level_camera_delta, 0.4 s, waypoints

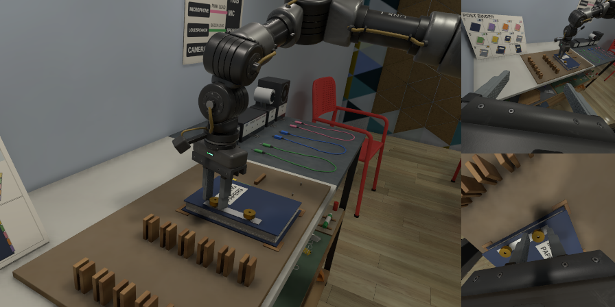R 1 358 619, 0 100 0, -71 0 70, 36. L 101 111 40, -47 37 80, 87 7 49, 110. Base. Camera 419, 3 38 92, 100 -9 0

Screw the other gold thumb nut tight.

R507473500500500500524 L500500500 B500500500
